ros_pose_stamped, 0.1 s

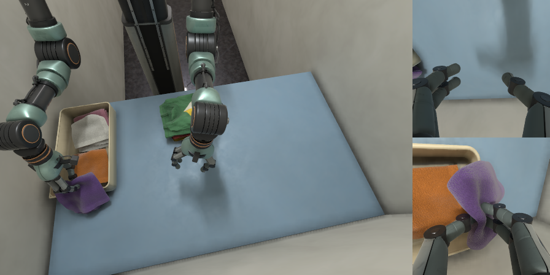R 577 -242 115, 34 5 -94, 93 10 34, 1, tips 0 -12 144, 12 7 145, -12 6 146. L 558 149 157, 17 -24 -95, 28 94 -19, 63, tips 0 41 145, 12 -39 147, -12 -40 147. Base. Camera 728 183 760, -40 3 -92, 9 100 0
right_pose: {position: {x: 0.5767, y: -0.2419, z: 0.1145}, orientation: {x: 0.658, y: 0.732, z: 0.135, w: 0.111}}
right_gripper: {position: 0.0011}
right_thumb: {thumb_x: 0.0000, thumb_y: -0.0116, thumb_z: 0.1436}
right_index: {index_x: 0.0115, index_y: 0.0067, index_z: 0.1454}
right_middle: {middle_x: -0.0115, middle_y: 0.0065, middle_z: 0.1456}
left_pose: {position: {x: 0.5579, y: 0.1494, z: 0.1574}, orientation: {x: 0.132, y: 0.980, z: -0.110, w: 0.103}}
left_gripper: {position: 0.0631}
left_thumb: {thumb_x: 0.0000, thumb_y: 0.0407, thumb_z: 0.1454}
left_index: {index_x: 0.0115, index_y: -0.0391, index_z: 0.1465}
left_middle: {middle_x: -0.0115, middle_y: -0.0400, middle_z: 0.1467}
base: {forward: 0.0000, left: 0.0000, turn_left: 0.000}

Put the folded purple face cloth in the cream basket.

right_pose: {position: {x: 0.5668, y: -0.2427, z: 0.1104}, orientation: {x: 0.659, y: 0.731, z: 0.135, w: 0.110}}
right_gripper: {position: 0.0000}
right_thumb: {thumb_x: 0.0000, thumb_y: 0.0130, thumb_z: 0.1291}
right_index: {index_x: 0.0115, index_y: -0.0128, index_z: 0.1347}
right_middle: {middle_x: -0.0115, middle_y: -0.0142, middle_z: 0.1352}
left_gripper: {position: 0.0632}
left_thumb: {thumb_x: 0.0000, thumb_y: 0.0411, thumb_z: 0.1454}
left_index: {index_x: 0.0115, index_y: -0.0403, index_z: 0.1465}
left_middle: {middle_x: -0.0115, middle_y: -0.0401, middle_z: 0.1468}
base: {forward: -0.0001, left: -0.0001, turn_left: 0.000}
